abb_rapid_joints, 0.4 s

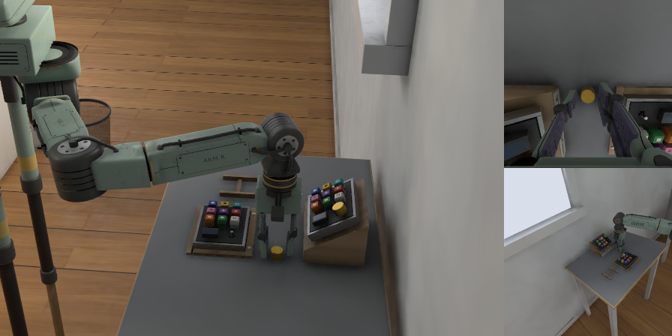R joints 76 94 -84 88 94 -96 -71, 705 -295 832, 0 0 -100, -99 11 0, 36. Torso joints 591. Base. Camera 603 -1417 1694, 4 85 -52, 100 -3 2
MoveAbsJ [76.1,93.8,-84.0,88.2,93.9,-95.7,-71.2], vmax, fine, tool0;
g_MoveTo 35.6;
Set_torso [591.2];
Set_base [0.0,0.0,0.0];

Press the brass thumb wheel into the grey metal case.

MoveAbsJ [76.1,93.6,-84.1,88.3,93.7,-95.6,-71.2], vmax, fine, tool0;
g_MoveTo 14.6;
Set_base [-0.1,0.0,0.0];
